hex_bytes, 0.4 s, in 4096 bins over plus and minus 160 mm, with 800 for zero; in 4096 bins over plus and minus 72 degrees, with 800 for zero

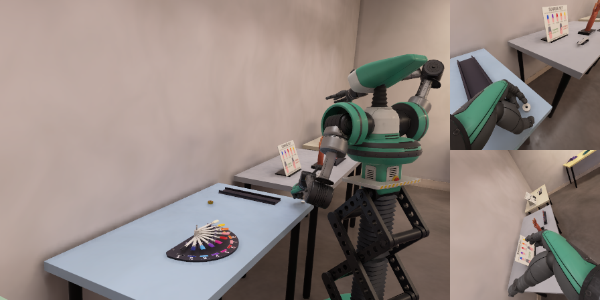R 595 132 2151, -77 34 54, 60 12 79, 96, tips 15 -12 123, 21 106 124, 4 106 125, -13 107 122, -28 104 102. L 448 644 1951, 42 85 32, 61 -1 -79, 18, tips 15 -24 125, 15 -70 125, 6 -44 74, -10 -40 66, -21 -39 60. Base. Camera 677, 1 20 98, 100 -4 0

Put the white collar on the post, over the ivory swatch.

8008008008008008000008008008008008008008008008008008008008008008007FE7D2815800800800CF2800800800800800800800800800800800800800800800800800800
